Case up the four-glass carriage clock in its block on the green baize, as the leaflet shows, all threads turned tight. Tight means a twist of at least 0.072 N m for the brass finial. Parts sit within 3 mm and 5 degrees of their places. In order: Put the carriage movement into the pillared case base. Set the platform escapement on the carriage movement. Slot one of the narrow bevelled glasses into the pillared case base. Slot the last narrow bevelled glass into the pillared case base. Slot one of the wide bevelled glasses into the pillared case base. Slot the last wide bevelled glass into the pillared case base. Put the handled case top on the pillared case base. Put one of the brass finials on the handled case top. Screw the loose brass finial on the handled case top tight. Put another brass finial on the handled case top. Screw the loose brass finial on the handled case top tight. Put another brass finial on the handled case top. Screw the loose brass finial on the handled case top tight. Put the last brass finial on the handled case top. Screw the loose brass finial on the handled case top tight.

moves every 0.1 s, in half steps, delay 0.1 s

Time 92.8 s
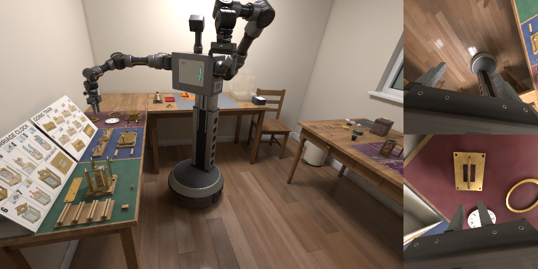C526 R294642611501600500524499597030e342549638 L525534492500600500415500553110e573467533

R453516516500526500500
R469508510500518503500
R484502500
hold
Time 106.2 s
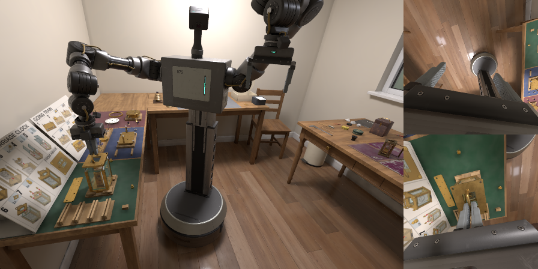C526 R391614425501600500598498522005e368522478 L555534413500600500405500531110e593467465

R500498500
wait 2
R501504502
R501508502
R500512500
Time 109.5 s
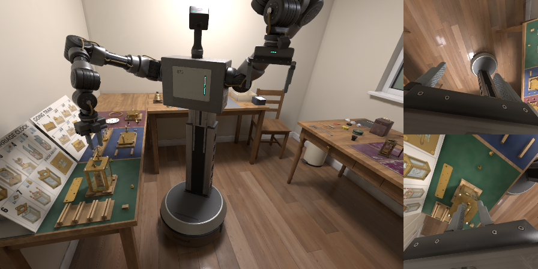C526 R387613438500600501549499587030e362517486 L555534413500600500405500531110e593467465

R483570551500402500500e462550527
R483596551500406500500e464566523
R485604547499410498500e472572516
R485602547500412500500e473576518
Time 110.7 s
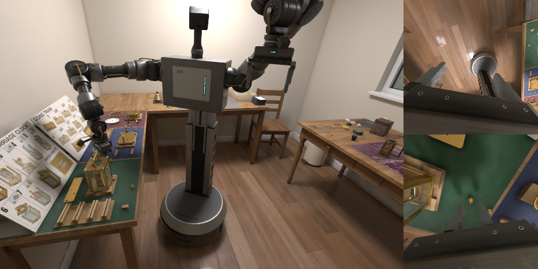C526 R380650459500600500426500567030e349545497 L555534413500600500405500531110e593467465

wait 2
R499514498
R499528498498500501500
R500536500
R500536500
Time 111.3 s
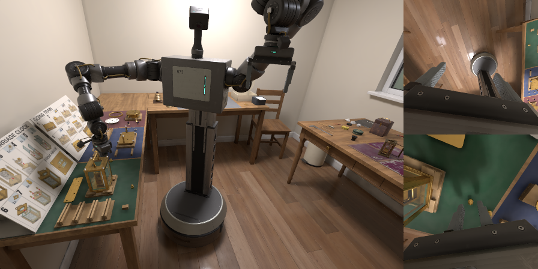C526 R380654459500600500426500567030e350548497 L555534413500600500405500531110e593467465

R500528500
R500520500
R502510499
hold
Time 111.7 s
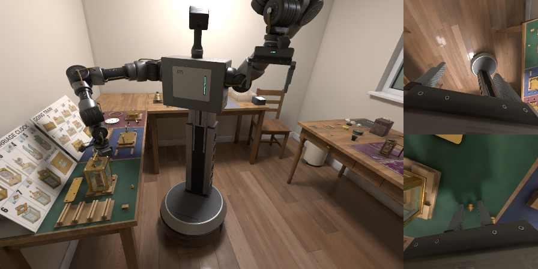C526 R380659459500600500426500567030e351551496 L555534413500600500405500531110e593467465

hold
hold
R498500501500500500496
hold
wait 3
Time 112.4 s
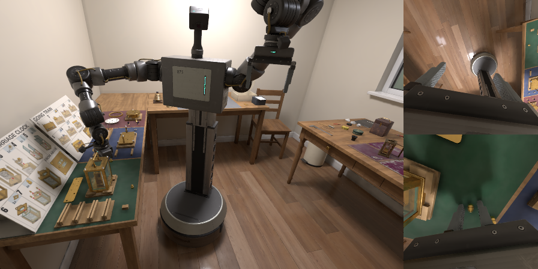C526 R380659459500600500426500567030e350551496 L555534413500600500405500531110e593467465

hold
R500498500500500500496
hold
R500500500500500500496
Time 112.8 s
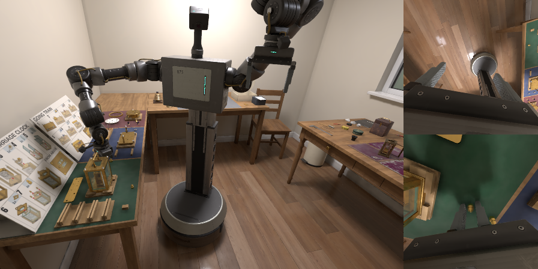C526 R380659459500600500426500567022e350551496 L555534413500600500405500531110e593467465

hold
R501500502500500500496
hold
R500500500500500500496
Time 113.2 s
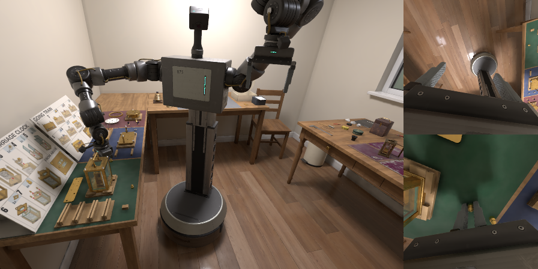C526 R380659459500600500426500567014e350551496 L555534413500600500405500531110e593467465

hold
R500500500500500500496
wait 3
R500478500
R502456499500498500500
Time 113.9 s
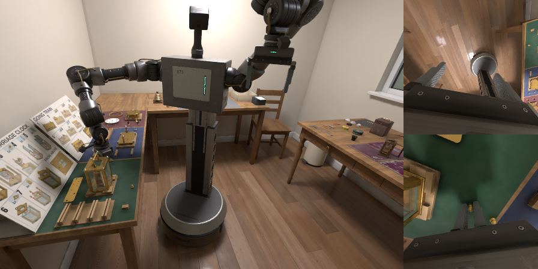C526 R380659459500600500426500567013e350551496 L555534413500600500405500531110e593467465

R500436494500486500500
R500428487500468500500
R501422476500442500500e506438492
R501424467500418500500e509440489
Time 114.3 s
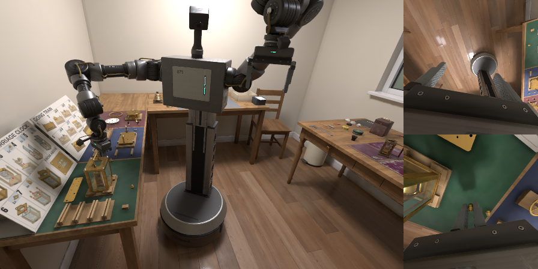C526 R380646457500600499417500556013e349544497 L555534413500600500405500531110e593467465

R500428463501406502500e509458489
R500436463501404502500
R499438462500404500500
R500440463500402500500
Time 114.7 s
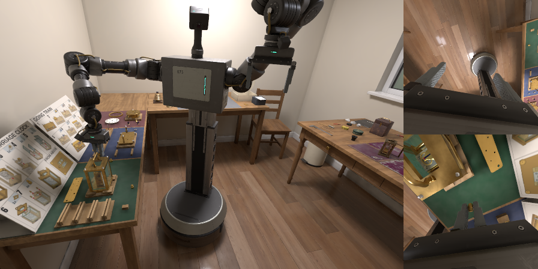C526 R380631449500600500401500487013e352532495 L555534413500600500405500531110e593467465

R500440463500402500500
R500444463501404502500
R500450463501404502500e526452481
R500454463501404502500
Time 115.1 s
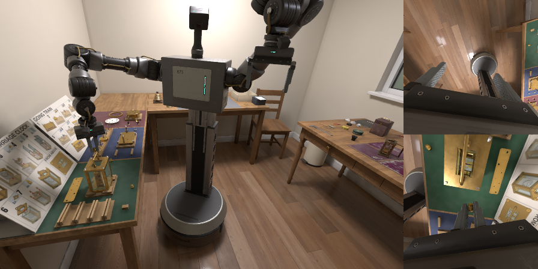C526 R380621443500600500424500435013e355526492 L555534413500600500405500531110e593467465

R500462463500408500500
R500472466500414500500
R501492473500430500500e513502484
R500508479500446500500e507514486
